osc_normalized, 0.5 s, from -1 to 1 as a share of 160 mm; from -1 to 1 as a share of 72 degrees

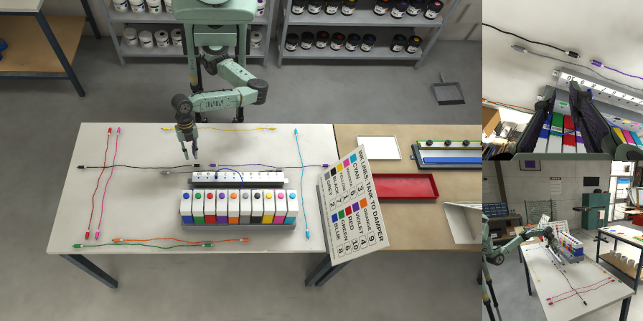R 766 -108 149, 35 6 -94, -32 94 -6, 23. Base. Camera 1556 51 1434, -51 4 -86, 3 100 3

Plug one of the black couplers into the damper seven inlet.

[-0.135, 0.001, -0.183, -0.128, 0.144, 0.742, 0.61, 0.000, 0.000, 0.000]
